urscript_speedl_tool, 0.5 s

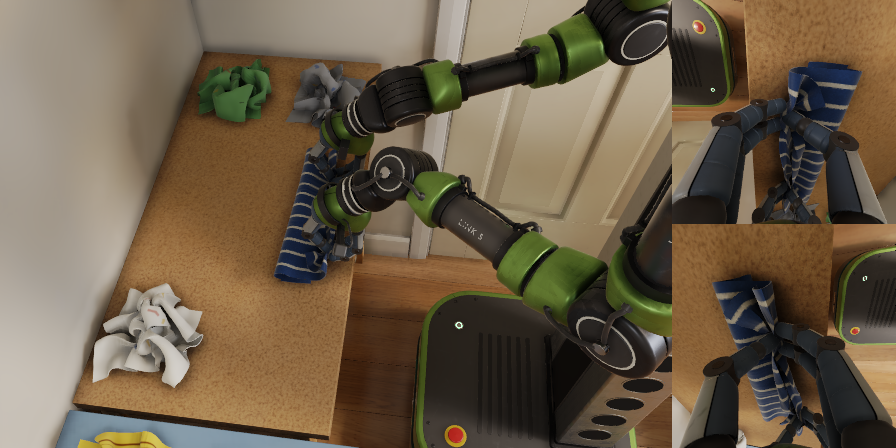R -25 906 733, -17 98 3, 97 17 -17, 0, tips 0 -14 144, 12 0 145, -12 0 145. L -35 905 577, -18 98 2, -97 -18 14, 0, tips 0 7 142, 12 -6 144, -12 -6 144. Base. Camera 1697, -2 82 57, 100 3 0

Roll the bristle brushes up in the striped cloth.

speedl(in_tool([-0.002, 0.003, 0.002, 0.03, -0.01, 0.00]), a=5) # right
rq_move(255) # right
set_thumb([0.000, 0.000, 0.000]) # right
set_index([0.000, 0.000, 0.000]) # right
set_middle([0.000, 0.000, 0.000]) # right
speedl(in_tool([-0.001, -0.003, 0.003, -0.01, 0.00, 0.00]), a=5) # left
rq_move(255) # left
set_thumb([0.000, 0.000, 0.000]) # left
set_index([0.000, 0.000, 0.000]) # left
set_middle([0.000, 0.000, 0.000]) # left
set_base([0.000, 0.000, 0.000])
